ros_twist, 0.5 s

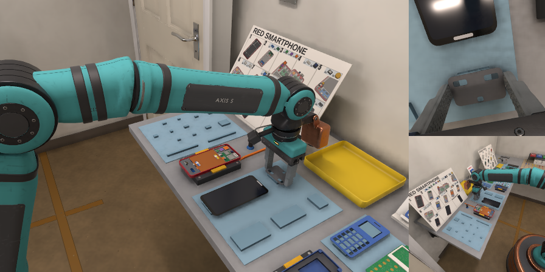R 775 -212 18, 0 0 -100, 18 98 0, 69. Camera 195 -590 594, 53 63 -57, 76 -65 0

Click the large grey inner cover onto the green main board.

twist: {linear: {x: -0.008, y: 0.023, z: 0.055}, angular: {x: 0.00, y: 0.00, z: 0.00}}
gripper: {position: 0.067}
